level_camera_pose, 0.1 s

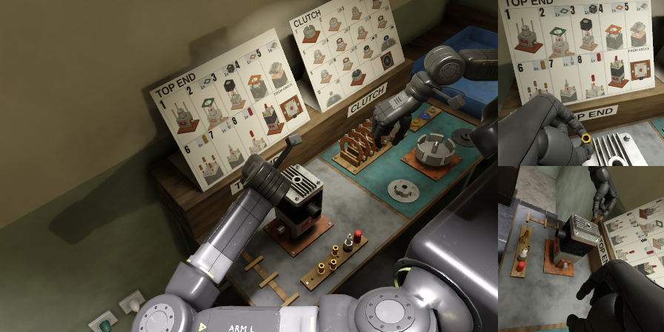R 285 696 714, 0 100 0, -99 0 -16, 13, tips 16 27 124, 16 66 126, 6 44 74, -10 40 66, -21 39 59. L -6 703 635, 40 83 40, 69 2 -72, 2, tips 16 -35 124, 16 -58 125, 7 -45 63, -10 -43 56, -22 -42 51. Base. Camera 1787, -7 72 69, 100 10 0
R571674428500600500401500484013t500500500i500500500m500500500r500500500l500500500 L498676409540583540569502428002t500500500i500500500m500500500r500500500l500500500 B500500500

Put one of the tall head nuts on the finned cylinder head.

Rt500499500m500500501 L499677409540583540569502428000t501488496i502512496l501500500
